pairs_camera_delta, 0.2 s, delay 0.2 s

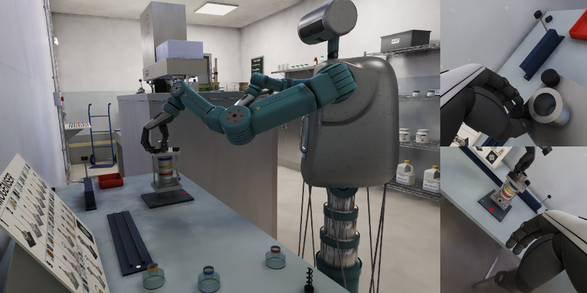R 103 -103 1331, 3 98 17, -89 10 -44, 38, tips 14 20 124, 24 73 125, 7 73 125. L -229 8 1048, 4 98 18, 97 -8 23, 22, tips 16 -28 125, 24 -65 125, 6 -65 125. Base. Camera 393, -3 -98 -18

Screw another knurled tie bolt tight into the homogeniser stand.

R: position x=+0 y=+0 z=+0 thumb thumb_x=+0 thumb_y=+0 thumb_z=+0 middle middle_x=+0 middle_y=+0 middle_z=+0 | L: position x=+0 y=+0 z=+1 rotation rx=-0.2 ry=+0.4 rz=+0.4 grip=-19 thumb thumb_x=+1 thumb_y=-17 thumb_z=-5 index index_x=-1 index_y=+9 index_z=-2 middle middle_x=+0 middle_y=+8 middle_z=-3 | base forward=+0 left=+0 turn_left=+0.0
